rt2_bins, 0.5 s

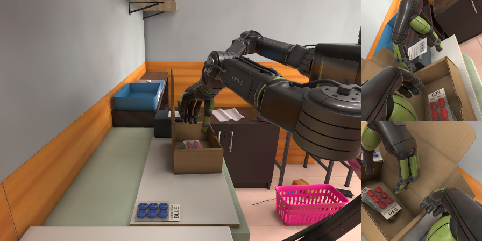R 485 -133 111, 9 27 -96, 87 45 21, 70, tips 15 4 124, 21 89 125, 4 89 125, -13 90 122, -28 91 109. L 484 -12 122, 10 -1 -99, -34 94 -5, 58, tips 15 -11 124, 21 -83 125, 4 -83 125, -12 -84 121, -27 -82 110. Base. Camera 548 682 384, -1 -94 -34, -100 1 1

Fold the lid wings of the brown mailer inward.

0 128 128 128 128 128 128 68 128 128 128 128 128 128 128 128 128 128 128 128 128 128 128 124 126 188 102 137 193 176 128 121 128 128 139 128 128 139 128 128 139 128 128 136 128 128 128 128
